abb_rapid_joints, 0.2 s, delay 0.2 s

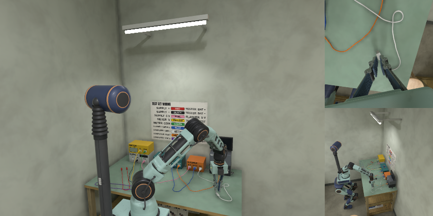R joints 62 43 38 95 -27 49 -38, 484 -293 792, 9 4 -100, 39 -92 0, 11. Torso joints 234. Base. Camera -753 -421 1510, 92 37 -15, 37 -93 -3
MoveAbsJ [62.2,42.7,38.2,94.9,-27.1,49.3,-37.9], vmax, fine, tool0;
g_MoveTo 10.6;
Set_torso [234.1];
Set_base [0.0,0.0,0.0];

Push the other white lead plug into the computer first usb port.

MoveAbsJ [58.7,44.7,36.9,92.2,-30.4,53.0,-40.6], vmax, fine, tool0;
